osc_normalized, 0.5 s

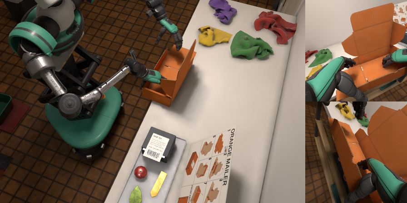R 523 -23 819, -1 -7 -100, 84 54 -4, 96, tips 15 -12 123, 21 106 124, 4 107 125, -12 107 122, -28 104 102. L 532 176 919, 3 -41 -91, -99 7 -7, 96, tips 15 12 123, 21 -105 124, 4 -106 125, -12 -107 122, -28 -104 102. Base. Camera 819 -864 2073, -18 51 -84, 94 34 0

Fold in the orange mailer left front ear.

[0.000, 0.000, 0.000, 0.000, 0.000, 0.000, -1.00, 0.000, 0.000, 0.000, 0.000, 0.000, 0.000, 0.001, -0.006, 0.001, 0.000, 0.000, 0.000, 0.000, 0.000, 0.000, 0.003, 0.031, 0.006, -0.070, 0.006, 0.076, -1.00, 0.000, 0.000, 0.000, 0.000, 0.000, 0.000, 0.000, 0.000, 0.000, 0.000, 0.000, 0.000, 0.000, 0.000, 0.000, 0.000, 0.000, 0.000]
